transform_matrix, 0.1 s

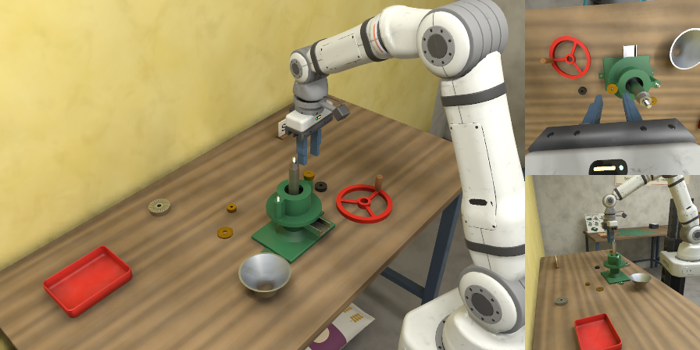R 116 -505 1026, 0 1 -100, 94 35 0, 36. Base. Camera 644 321 1709, -35 -72 -60, -88 46 -3
matrix: -0.350 0.937 0.001 0.116 0.937 0.350 0.007 -0.505 0.006 0.004 -1.000 1.026; gripper: 0.036
base: 0.000 0.000 0.000

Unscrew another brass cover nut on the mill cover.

matrix: -0.334 0.943 0.002 0.116 0.943 0.334 0.007 -0.504 0.006 0.004 -1.000 1.005
